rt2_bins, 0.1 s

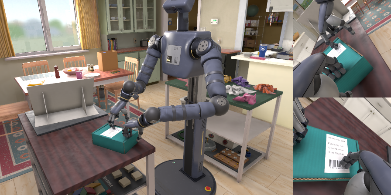R 502 -17 907, -12 1 -99, 99 -3 -12, 76, tips 15 2 124, 24 93 125, 6 91 125, -10 40 66, -21 39 60. L 508 147 898, 6 -19 -98, -23 95 -20, 41, tips 15 -19 124, 21 -75 125, 4 -73 125, -12 -75 122, -27 -77 109. Base. Camera 988 990 1468, -52 -78 -34, -83 56 -2

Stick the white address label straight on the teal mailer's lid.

0 131 134 128 128 128 128 50 128 128 128 128 126 128 128 128 128 128 128 128 128 128 128 128 128 128 128 128 128 142 128 128 128 128 128 128 128 128 128 128 128 128 128 128 128 128 128 128
